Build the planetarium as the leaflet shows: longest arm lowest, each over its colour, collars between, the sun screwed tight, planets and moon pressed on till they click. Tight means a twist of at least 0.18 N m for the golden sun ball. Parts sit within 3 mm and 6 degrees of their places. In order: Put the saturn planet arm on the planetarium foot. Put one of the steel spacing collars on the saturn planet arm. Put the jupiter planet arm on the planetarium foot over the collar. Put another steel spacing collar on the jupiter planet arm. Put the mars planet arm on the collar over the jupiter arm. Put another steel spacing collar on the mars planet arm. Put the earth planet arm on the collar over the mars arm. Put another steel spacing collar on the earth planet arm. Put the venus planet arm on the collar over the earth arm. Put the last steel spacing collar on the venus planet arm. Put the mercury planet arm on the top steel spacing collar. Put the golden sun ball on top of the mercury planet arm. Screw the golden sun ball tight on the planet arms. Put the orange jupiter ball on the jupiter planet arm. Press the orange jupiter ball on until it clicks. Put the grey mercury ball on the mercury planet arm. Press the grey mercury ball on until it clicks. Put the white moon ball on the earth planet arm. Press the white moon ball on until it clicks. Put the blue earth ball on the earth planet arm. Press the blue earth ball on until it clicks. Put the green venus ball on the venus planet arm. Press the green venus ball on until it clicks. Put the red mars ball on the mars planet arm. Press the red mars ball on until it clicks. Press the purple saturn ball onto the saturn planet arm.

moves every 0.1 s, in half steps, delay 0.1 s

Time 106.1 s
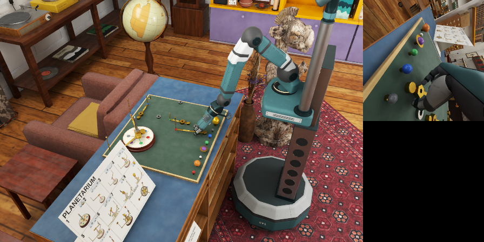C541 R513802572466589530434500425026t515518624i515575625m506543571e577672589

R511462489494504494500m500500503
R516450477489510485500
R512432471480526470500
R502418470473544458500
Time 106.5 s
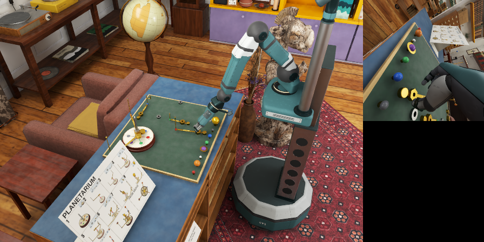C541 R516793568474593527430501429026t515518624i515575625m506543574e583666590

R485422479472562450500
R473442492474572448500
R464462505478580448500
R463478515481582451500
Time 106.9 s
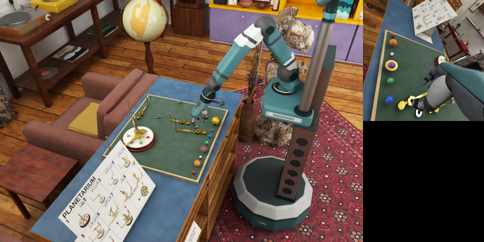C541 R513778565521598506407522471026t515518624i515575625m506543574e589662593

R464490522487584453500
R466502526491586455500
R470510526497586456500
R474516526501586458500
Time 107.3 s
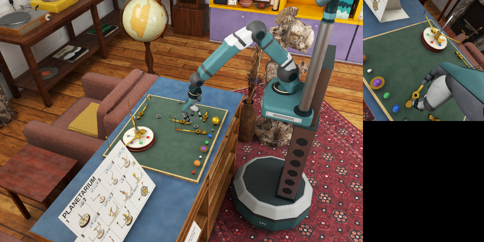C541 R508777567545587481414548518026t515518624i515575625m506543574e582667593

R480520525507586458500
R486526523513586459500
R493530520519586459500
R499532516525584460500
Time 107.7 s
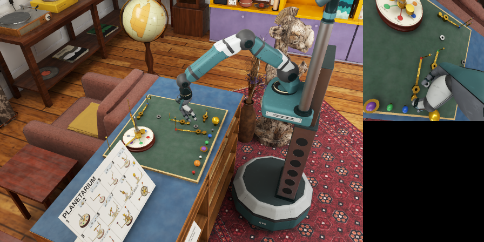C541 R504781572549574453466565568026t515518624i515575625m506543574e568681594

R505536510533580460500
R512540507539578461500
R518542501547574461500
R522544498553570464500
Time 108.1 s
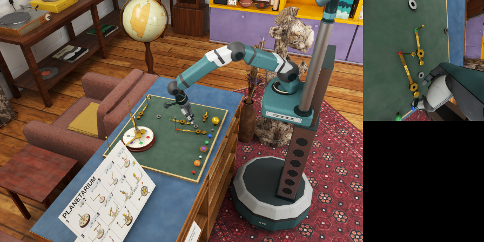C541 R505787574541574447520549585026t515518624i515575625m506543574e561692593

R527546494554558468500
R527544492550546472500
R523540492539532481500
R517534493527520488500
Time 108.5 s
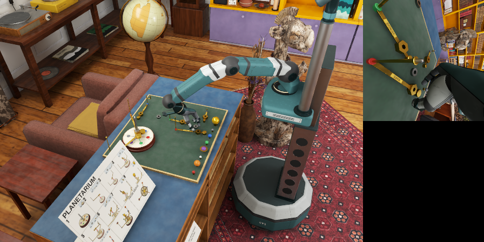C541 R511797573540583462561507579026t515518624i515575625m506543574e553713587

R510530497515510493500
R504528500t500505500i500496500
R500520502
R500510500t500505500
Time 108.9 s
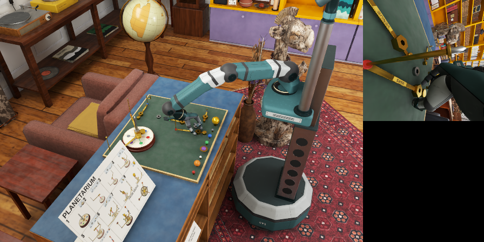C541 R512802573541584465565499576022t515521624i515573625m506543574e552719586

R500504500t500504500i500496500
R500504500t500504500i500496500
Rt500504500
Rt500504500i500496500
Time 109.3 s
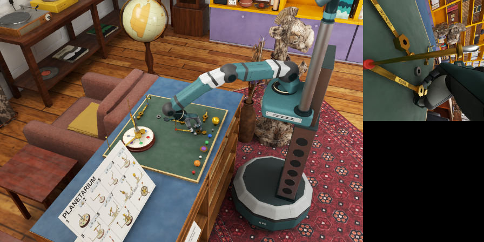C541 R512802573541584465565500576016t515526624i515569625m506543574e552719586

Rt500504500i500496500
Rt500502500
Rt501504499i501496499
Rt501512497i502489497m500500497
Rt502519494i503483494
Ri502482495m500500497
Rt501519494i502482494m500500497
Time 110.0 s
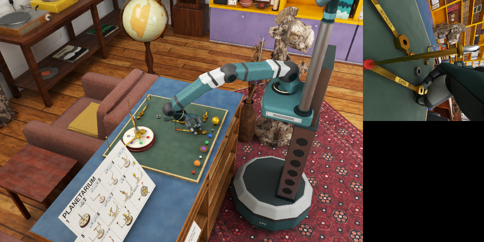C541 R512802573541584465565500576011t515528624i516566625m506543572e552719586

Rm500500497
Rm500500497
R500498500t502519494m500500497
R500486500
